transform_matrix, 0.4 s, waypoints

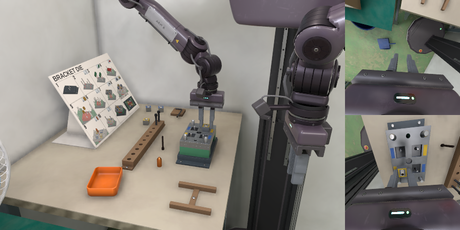R 44 -231 98, 0 0 -100, 37 -93 0, 24. L 298 139 185, 1 0 -100, -86 -50 0, 24. Camera 841 251 531, -72 -57 -39, -62 79 -1
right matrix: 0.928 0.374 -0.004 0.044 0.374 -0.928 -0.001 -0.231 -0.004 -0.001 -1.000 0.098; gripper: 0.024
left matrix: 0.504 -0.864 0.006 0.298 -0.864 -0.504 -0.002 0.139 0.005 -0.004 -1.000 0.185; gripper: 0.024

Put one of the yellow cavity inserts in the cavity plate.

right matrix: 0.928 0.374 -0.006 0.044 0.374 -0.928 -0.001 -0.231 -0.005 -0.001 -1.000 0.088; gripper: 0.000
left matrix: 0.504 -0.864 0.005 0.299 -0.864 -0.504 -0.004 0.139 0.006 -0.003 -1.000 0.185
